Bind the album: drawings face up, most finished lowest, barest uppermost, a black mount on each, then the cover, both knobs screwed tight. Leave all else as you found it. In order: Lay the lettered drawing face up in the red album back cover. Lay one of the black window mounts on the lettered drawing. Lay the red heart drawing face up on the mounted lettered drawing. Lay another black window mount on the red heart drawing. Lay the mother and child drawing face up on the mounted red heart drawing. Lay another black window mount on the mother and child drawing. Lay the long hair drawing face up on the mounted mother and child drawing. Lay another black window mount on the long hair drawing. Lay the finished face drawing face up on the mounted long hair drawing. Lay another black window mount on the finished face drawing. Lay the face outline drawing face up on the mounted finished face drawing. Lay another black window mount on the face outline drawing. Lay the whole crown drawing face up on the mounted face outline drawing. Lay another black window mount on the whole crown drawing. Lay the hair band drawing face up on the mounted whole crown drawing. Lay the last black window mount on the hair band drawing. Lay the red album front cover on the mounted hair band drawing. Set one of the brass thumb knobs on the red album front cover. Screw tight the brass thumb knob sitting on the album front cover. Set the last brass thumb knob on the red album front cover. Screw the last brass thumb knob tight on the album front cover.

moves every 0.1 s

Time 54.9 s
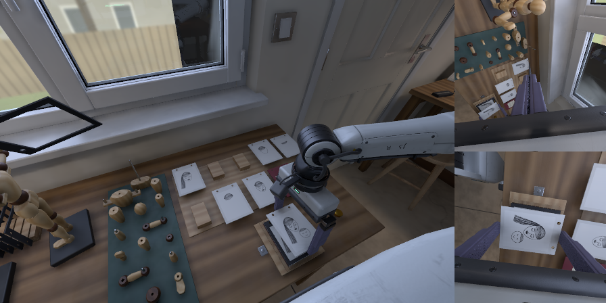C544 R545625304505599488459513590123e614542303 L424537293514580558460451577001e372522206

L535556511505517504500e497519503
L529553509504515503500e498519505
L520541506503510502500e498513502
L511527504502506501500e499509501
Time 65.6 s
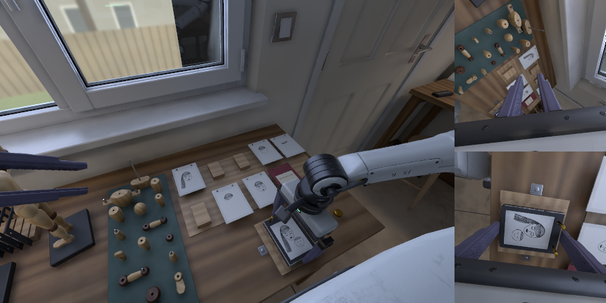C544 R545636304500600499459500591128e616544300 L440565298525576560485442580029e371531208

R499492500 L494502500499497499500
R498485502 L487501500498493498500
R489477507 L477483499496486497500e500491494
R477473514 L467462499494480495500e502482497
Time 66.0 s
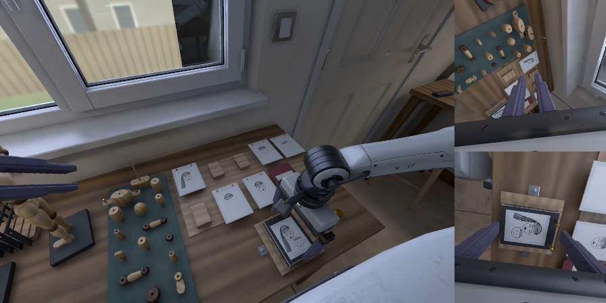C544 R543630306500600500459500591128e615543301 L434562298520578560474446580013e371530206

R464481523 L457450499493477494500
R455493529 L450450498493475494500
R451499531e452499534 L446463496492474493500
R451500530501500500500 L445478494492473493500
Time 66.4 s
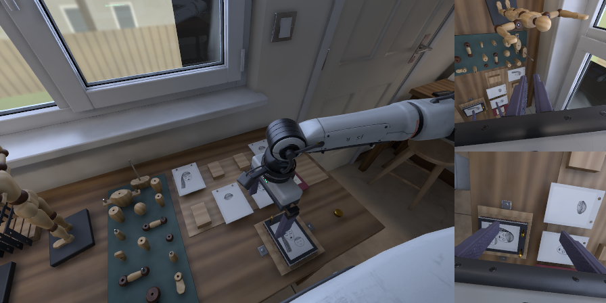C544 R525625317500600499459501591128e598542315 L414542297507583556441458569013e372523205

R451501530 L444492491492472493500
R451501531 L443502490492472493500
R451501531 L443513489492473493500
R451501531501499501500 L444522488492474493500e499505490
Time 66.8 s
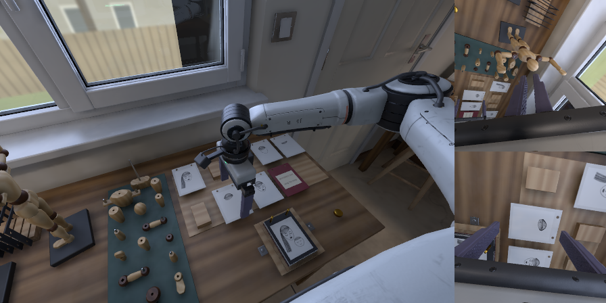C544 R503625330501600499459501591128e576543324 L389542293496589546414474543013e371523202

R451501532 L446531488492474493500e499506489
R451501532 L449537488492474493500
R452501531 L452543489492475494500
R454502530 L455547491492476494500
